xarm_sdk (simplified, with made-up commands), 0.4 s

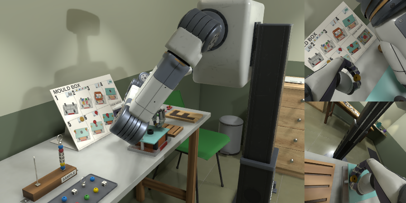R 374 -109 80, 0 3 -100, -90 44 1, 17, tips 15 32 124, 24 63 125, 5 64 125, -11 43 56, -22 42 51. L 476 12 97, 0 0 -100, -96 29 0, 16, tips 15 -30 124, 24 -61 126, 6 -62 125, -10 -42 57, -22 -41 52. Base. Camera -198 970 574, 46 -83 -30, -87 -49 1
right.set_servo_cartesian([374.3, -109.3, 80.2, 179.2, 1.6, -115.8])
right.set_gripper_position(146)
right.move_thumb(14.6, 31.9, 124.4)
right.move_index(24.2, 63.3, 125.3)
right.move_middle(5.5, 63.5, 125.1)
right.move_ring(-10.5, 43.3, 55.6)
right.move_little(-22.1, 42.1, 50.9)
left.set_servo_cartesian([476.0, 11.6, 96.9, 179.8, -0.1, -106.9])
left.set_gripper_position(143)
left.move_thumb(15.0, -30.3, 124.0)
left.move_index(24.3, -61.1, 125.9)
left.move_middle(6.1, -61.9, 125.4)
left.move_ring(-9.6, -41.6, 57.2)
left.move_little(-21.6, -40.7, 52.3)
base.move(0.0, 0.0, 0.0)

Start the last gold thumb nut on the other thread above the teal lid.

right.set_servo_cartesian([374.2, -109.3, 80.2, 179.2, 1.6, -115.8])
right.set_gripper_position(15)
right.move_thumb(15.6, 39.9, 122.3)
right.move_index(23.3, 58.6, 124.3)
right.move_middle(6.0, 58.9, 123.6)
right.move_ring(-10.8, 43.7, 55.4)
right.move_little(-21.4, 41.2, 51.2)
left.set_servo_cartesian([388.4, 39.7, 107.2, 179.6, 0.2, -77.5])
left.set_gripper_position(10)
left.move_thumb(16.0, -42.5, 120.6)
left.move_index(22.7, -53.6, 123.2)
left.move_middle(5.9, -55.3, 122.7)
left.move_ring(-10.6, -42.4, 55.8)
left.move_little(-21.3, -40.8, 51.6)
base.move(0.0, -0.1, 0.0)
